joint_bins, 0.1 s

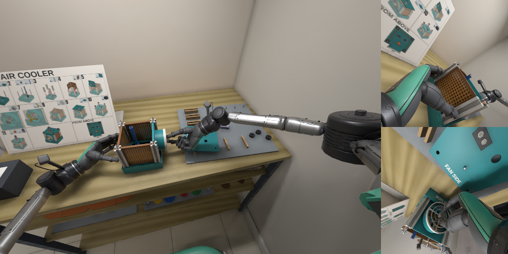R joints 69 45 -92 83 132 -42 99, 512 -39 91, 6 100 0, 1 0 -100, 5, tips 15 34 124, 16 63 125, 7 45 62, -10 43 56, -22 41 51. L joints 17 33 -20 70 137 -52 -18, 521 160 85, -4 -100 -1, -100 4 0, 96, tips 15 14 122, 22 -107 123, 4 -108 125, -13 -108 121, -28 -105 102. Torso joints 311. Base. Head -14 41. Camera 108 -20 550, 69 -18 -70, -23 -97 1

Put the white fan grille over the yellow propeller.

128 128 128 129 128 128 129 0 128 128 128 128 128 128 128 128 128 128 128 128 128 128 128 128 128 128 128 128 128 128 255 128 128 128 128 128 128 128 128 128 128 128 128 128 128 128 128 128 128 128 128 128
